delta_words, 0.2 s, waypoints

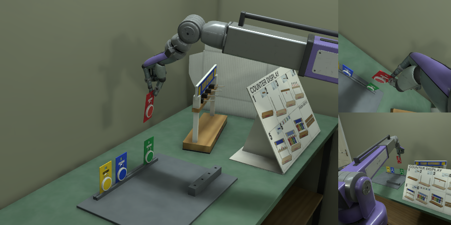R -38 430 1285, -2 100 0, -84 -2 54, 0, tips 16 41 123, 17 54 121, 7 34 78, -8 29 69, -17 31 61. Base. Camera 697, 1 36 93, 100 -2 0

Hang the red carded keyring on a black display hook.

R right 38 up 35 away 30 ccw 2 tipleft 1t500509497i501495499m500499498r500500499l501500501 B500500500
